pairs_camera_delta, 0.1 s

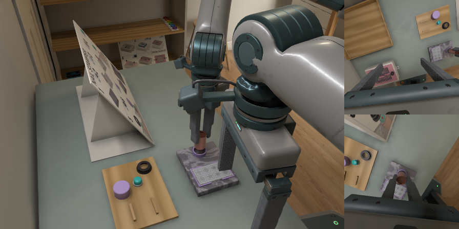R 80 58 834, 0 78 63, 81 -37 46, 31. L 106 129 473, 0 78 63, -19 -62 76, 128. Camera 658, 0 -78 -63

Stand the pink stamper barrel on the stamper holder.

R: position x=+0 y=+11 z=+7 grip=-5 | L: position x=+0 y=+0 z=+0
